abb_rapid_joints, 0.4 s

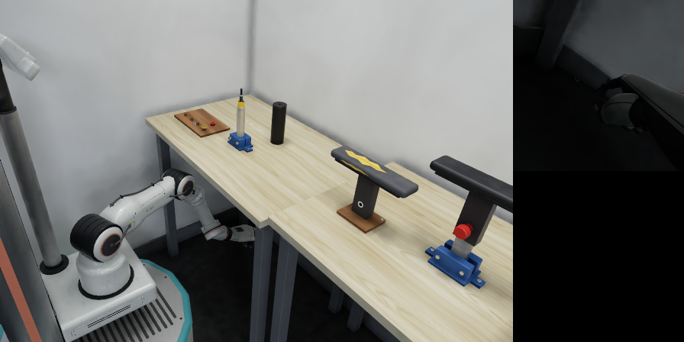R joints -21 84 72 -148 39 151, 778 201 33, 27 -3 -96, 96 -10 27, 0, tips 46 111 134, 41 156 173, 7 57 91, -14 54 83, -31 54 77. Torso joints 22. Base. Camera -121 -982 1424, 53 66 -53, 80 -60 4
MoveAbsJ [-21.1,84.1,72.3,-148.2,38.6,150.6], vmax, fine, tool0;
g_MoveTo 0.0;
Set_thumb [46.3,110.7,134.3];
Set_index [40.8,156.1,172.6];
Set_middle [7.5,56.8,91.0];
Set_ring [-13.6,53.7,83.1];
Set_little [-31.2,53.5,77.1];
Set_torso [21.7];
Set_base [0.0,0.0,0.0];

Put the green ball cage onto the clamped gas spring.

MoveAbsJ [-24.3,92.7,53.5,-128.5,32.3,134.7], vmax, fine, tool0;
g_MoveTo 0.1;
Set_thumb [46.3,110.7,134.2];
Set_index [40.6,155.8,172.4];
Set_middle [7.4,56.8,90.9];
Set_ring [-13.6,54.0,82.9];
Set_little [-30.8,53.6,77.4];
